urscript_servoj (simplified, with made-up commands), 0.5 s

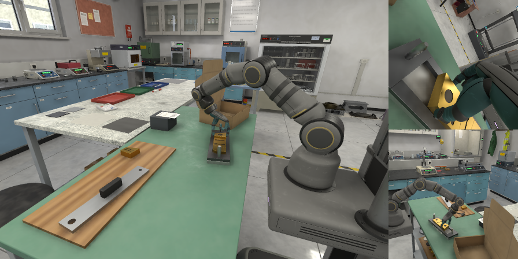R joints 18 47 -14 73 -6 96 135, 396 -218 850, -4 21 -98, -98 -19 0, 33, tips 14 8 105, 13 69 105, 5 38 53. Torso joints 480. Base. Camera 253 618 1224, 29 -88 -39, -95 -32 2
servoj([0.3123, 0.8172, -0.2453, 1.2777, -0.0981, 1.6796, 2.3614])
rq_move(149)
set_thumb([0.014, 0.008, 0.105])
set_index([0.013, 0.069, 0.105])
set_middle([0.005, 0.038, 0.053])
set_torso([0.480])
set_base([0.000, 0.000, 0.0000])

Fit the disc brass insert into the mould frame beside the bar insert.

servoj([0.3069, 0.8283, -0.2438, 1.2942, -0.0925, 1.6534, 2.3710])
rq_move(198)
set_thumb([0.014, 0.030, 0.102])
set_index([0.015, 0.047, 0.101])
set_base([0.000, 0.000, 0.0001])
